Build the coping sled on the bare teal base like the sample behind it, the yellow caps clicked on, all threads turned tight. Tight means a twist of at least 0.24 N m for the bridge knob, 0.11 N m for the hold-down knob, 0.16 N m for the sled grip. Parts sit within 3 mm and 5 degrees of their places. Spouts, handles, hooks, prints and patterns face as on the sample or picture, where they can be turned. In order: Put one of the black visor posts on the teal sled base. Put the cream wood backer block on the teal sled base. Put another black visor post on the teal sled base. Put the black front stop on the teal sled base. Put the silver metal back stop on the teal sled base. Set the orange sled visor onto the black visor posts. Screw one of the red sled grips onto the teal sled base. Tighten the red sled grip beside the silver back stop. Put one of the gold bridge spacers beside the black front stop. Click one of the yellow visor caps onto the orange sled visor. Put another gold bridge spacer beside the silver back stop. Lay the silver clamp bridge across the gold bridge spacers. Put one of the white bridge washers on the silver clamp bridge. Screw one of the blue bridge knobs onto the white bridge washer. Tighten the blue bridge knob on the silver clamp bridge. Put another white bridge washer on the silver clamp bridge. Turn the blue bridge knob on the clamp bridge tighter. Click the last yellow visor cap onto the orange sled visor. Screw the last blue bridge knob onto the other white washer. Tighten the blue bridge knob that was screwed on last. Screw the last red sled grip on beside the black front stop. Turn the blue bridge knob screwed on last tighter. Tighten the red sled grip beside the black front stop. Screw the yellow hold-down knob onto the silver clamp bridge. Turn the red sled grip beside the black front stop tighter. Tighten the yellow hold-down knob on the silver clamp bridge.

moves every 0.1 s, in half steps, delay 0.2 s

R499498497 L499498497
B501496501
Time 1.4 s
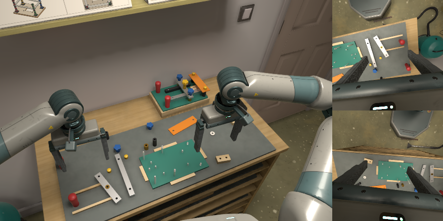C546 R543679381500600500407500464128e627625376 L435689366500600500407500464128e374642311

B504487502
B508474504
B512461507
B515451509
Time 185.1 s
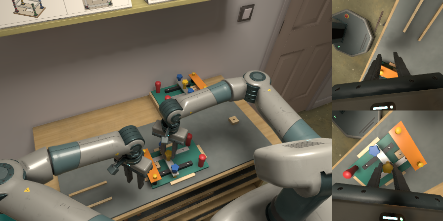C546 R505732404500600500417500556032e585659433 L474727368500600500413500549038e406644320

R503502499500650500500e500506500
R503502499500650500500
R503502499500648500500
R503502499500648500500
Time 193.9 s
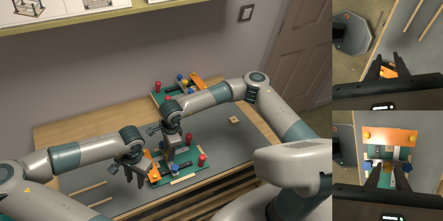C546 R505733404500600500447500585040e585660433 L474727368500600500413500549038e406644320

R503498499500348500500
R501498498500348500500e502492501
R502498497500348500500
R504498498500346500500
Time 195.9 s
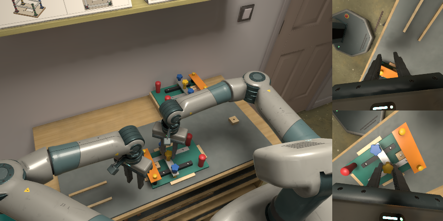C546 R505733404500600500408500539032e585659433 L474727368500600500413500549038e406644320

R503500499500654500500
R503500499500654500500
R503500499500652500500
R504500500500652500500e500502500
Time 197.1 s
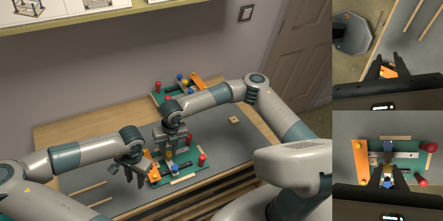C546 R505733404500600500600500507032e585662433 L474727368500600500413500549038e406644320

R503500499500644500500
R503500499500606500500
R503500499500560500500
hold
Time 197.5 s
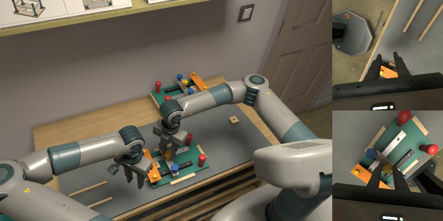C546 R505733404500600500576500435032e585664433 L474727368500600500413500549038e406644320

hold
hold
hold
R503500499500452500510
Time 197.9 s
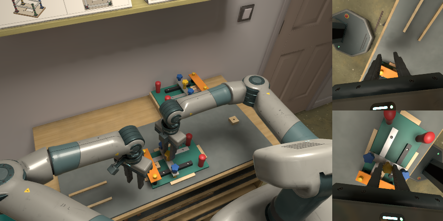C546 R505733404500600500568500427032e585664433 L474727368500600500413500549038e406644320

R503500499500406500508e502492501
R503500499500368500500
R501498498500354500500
R502496497500350500500
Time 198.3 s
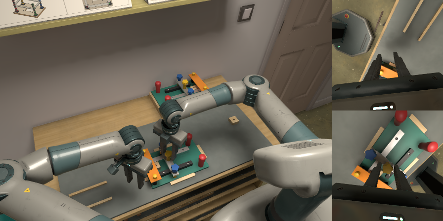C546 R505733405500600500591500459040e585663433 L474727368500600500413500549038e406644320

R501496498502348501500
R503498499501348503500
R503498499499348502500
R503498499500348500500
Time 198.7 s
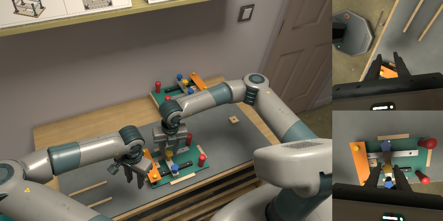C546 R505733404500600500591500541040e585662433 L474727368500600500413500549038e406644320

R503498499500348500500e500492500
R503498499500346500500
R503498499500346500500
R503498499500348500500
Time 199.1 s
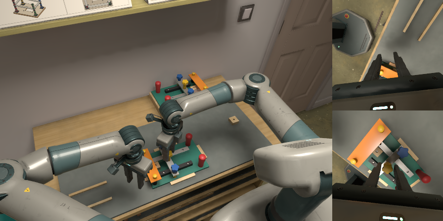C546 R505733404500600500530500596040e585661433 L474727368500600500413500549038e406644320

R501498498500348500500
R501498498500348500500
R501498498500348500500
R503498499499348502500
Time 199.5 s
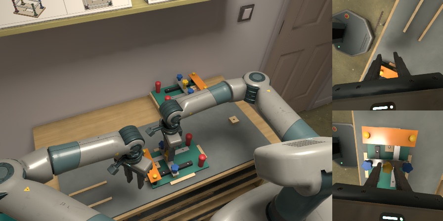C546 R505733404500600500447500585040e585660433 L474727368500600500413500549038e406644320

R503498499499348502500
R503500499500348500500
R503498499500348500500
R504498498500346500500
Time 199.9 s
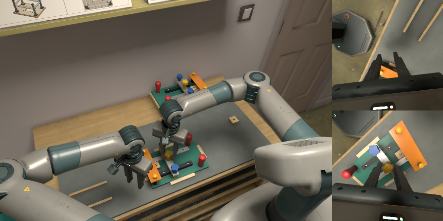C546 R505733404500600500401500517040e585659433 L474727368500600500413500549038e406644320

R503498499500346500500
R503498499500348500500
R503498499502356501500
R503498499502396501500
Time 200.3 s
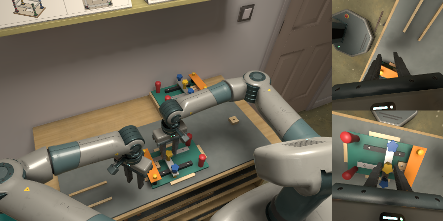C546 R505733404500600500423500436040e585659433 L474727368500600500413500549038e406644320

R504498498500448500486
R503498499500522500500e497494501
R503498499500584500500
R503498499500624500500
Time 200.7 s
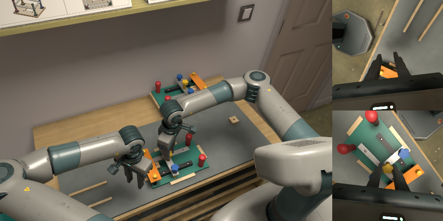C546 R505733404500600500453500412032e585658433 L474727368500600500413500549038e406644320

R503500499500642500493
R503500499500648500504
R503500499500650500500
R503500499500650500500
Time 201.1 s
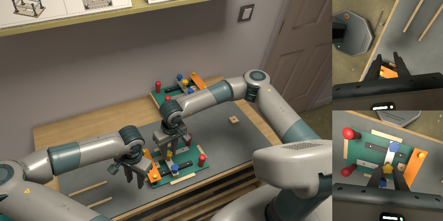C546 R505733404500600500406500465032e585658433 L474727368500600500413500549038e406644320

R503500499500650500500
R503500499500650500500
R503500499500650500500
R503500499500650500500
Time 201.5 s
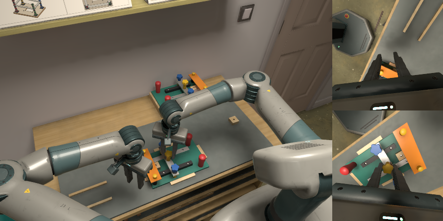C546 R505733404500600500411500546032e585659433 L474727368500600500413500549038e406645320

R503500499500652500500e500500500
R503500499500652500500
R503500499500650500500
R503500499500650500500
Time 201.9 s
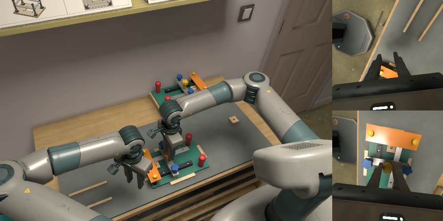C546 R505733404500600500476500597032e585660433 L474727368500600500413500549038e406644320

R503500499500650500500
R503500499500650500500
R503500499500650500500
R503500499500650500500
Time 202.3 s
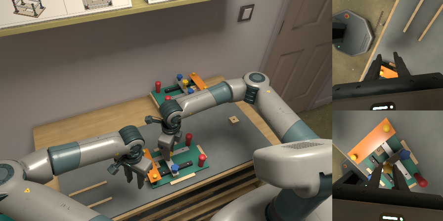C546 R505733404500600500556500583032e585661433 L474727368500600500413500549038e406644320

R503500499500646500500
R503500502500624500500
R504500500500594500500
R503498499500558500500
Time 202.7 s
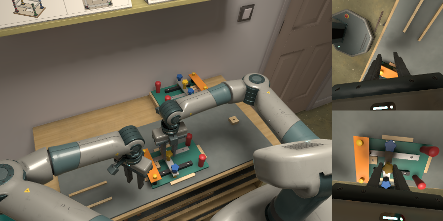C546 R505733404500600500598500520033e585662433 L474727368500600500413500549038e406644320

R503498499502532501500
hold
hold
hold
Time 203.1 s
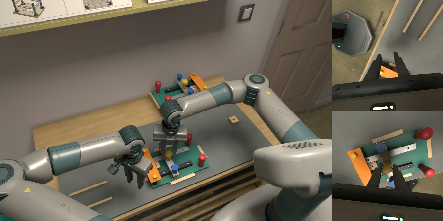C546 R505733404500600500600500497032e585663433 L474727368500600500413500549038e406644320

hold
R501498498500504500510
R501494498500504500509
R501482498
R502464501
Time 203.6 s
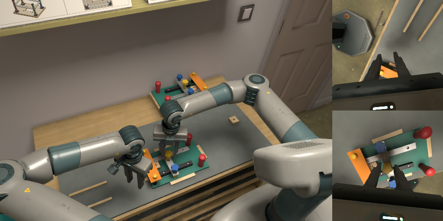C546 R505733404500600500600500495041e585663433 L474727368500600500413500549038e406644320

R506430506
R513406517
R530414550
R544440587
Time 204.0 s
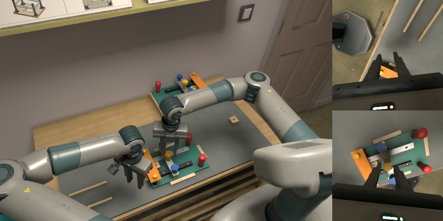C546 R506724405500600500600500494041e586657433 L474727368500600500413500549038e406644320

R561478617
R567504630
R569520634
R568526633e575516509
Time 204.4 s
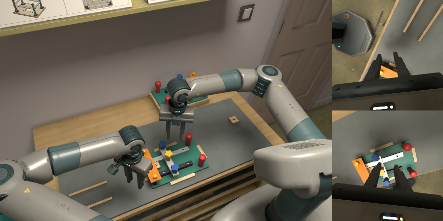C546 R514718421500600500600500494041e598654436 L474727368500600500413500549038e406644320

R565528629e565512506
R562526622
R551522599
R538516571
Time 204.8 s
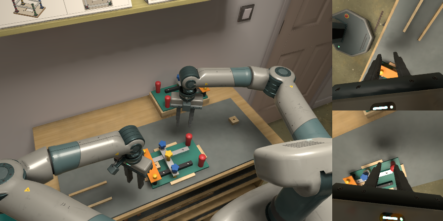C546 R524722442500600500600500495041e609656437 L474727368500600500413500549038e406644320

R522508540
hold
hold
hold
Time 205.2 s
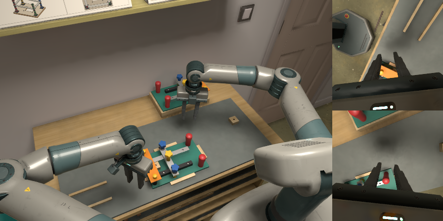C546 R529725452500600500600500494041e613657437 L474727368500600500413500549038e406644320

hold
hold
hold
R498498496
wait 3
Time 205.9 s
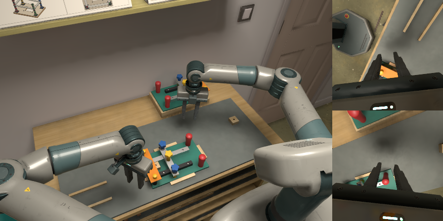C546 R529725452500600500600500494041e613657437 L474727368500600500413500549038e406644320

hold
hold
hold
hold
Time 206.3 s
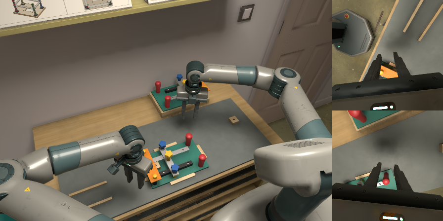C546 R529725452500600500600500494041e613657437 L474727368500600500413500549038e406644320

hold
hold
hold
hold
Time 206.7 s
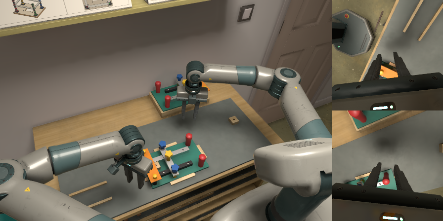C546 R529725452500600500600500494041e613657437 L474727368500600500413500549038e406644320

done
